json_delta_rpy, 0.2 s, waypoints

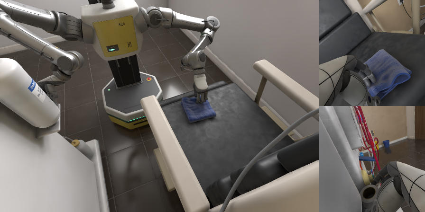R 509 -384 801, 68 -36 -64, -47 -88 0, 39, tips 12 12 134, 16 89 135, 6 47 81, -11 43 71. L 530 347 570, 9 -1 -100, -99 14 -9, 32, tips 15 -27 134, 25 -75 135, 6 -75 135, -11 -75 131. Camera 1044 -33 1299, -59 16 -79, 32 94 -5

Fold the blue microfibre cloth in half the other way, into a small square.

{"right": {"position": {"x": -0.1, "y": 0.1, "z": 0.1}, "thumb": {"thumb_x": -0.1, "thumb_y": 0.4, "thumb_z": 0.0}, "middle": {"middle_x": 0.0, "middle_y": 0.0, "middle_z": 0.1}, "ring": {"ring_x": 0.0, "ring_y": 0.1, "ring_z": 0.0}}, "left": {"position": {"x": 3.7, "y": -0.6, "z": -0.1}, "grip": 0.24, "thumb": {"thumb_x": 1.0, "thumb_y": -4.0, "thumb_z": 0.0}, "index": {"index_x": 0.0, "index_y": 5.0, "index_z": 0.0}, "middle": {"middle_x": 0.0, "middle_y": 5.0, "middle_z": 0.0}, "ring": {"ring_x": 0.0, "ring_y": 5.0, "ring_z": 0.0}}}
